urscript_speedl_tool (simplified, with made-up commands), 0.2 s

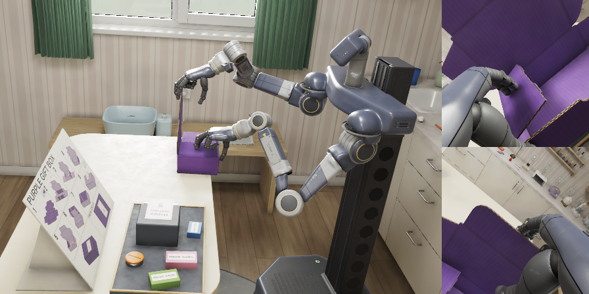R -69 649 1779, -24 97 -4, -96 -24 -14, 70, tips 15 5 124, 24 89 126, 6 90 125, -10 40 66, -21 39 60. L 19 823 1697, -33 94 9, 93 34 -16, 84, tips 15 3 124, 24 -96 125, 7 -96 125, -10 -40 66, -22 -40 59. Base. Camera 1747, 3 43 90, 100 -7 0

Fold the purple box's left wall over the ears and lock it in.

right: speedl(in_tool([0.012, -0.102, -0.024, -0.04, 0.00, -0.03]), a=5)
right: rq_move(70)
right: set_thumb([0.000, 0.000, 0.000])
right: set_index([0.000, 0.000, 0.000])
right: set_middle([0.000, 0.000, 0.000])
right: set_ring([0.000, 0.000, 0.000])
right: set_little([0.000, 0.000, 0.000])
left: speedl(in_tool([0.002, -0.001, 0.005, -0.11, -0.01, 0.05]), a=5)
left: rq_move(40)
left: set_thumb([0.000, 0.000, 0.000])
left: set_index([0.000, 0.000, 0.000])
left: set_middle([0.000, 0.000, 0.000])
left: set_ring([0.000, 0.000, 0.000])
left: set_little([0.000, 0.000, 0.000])
set_base([0.000, 0.000, 0.00])
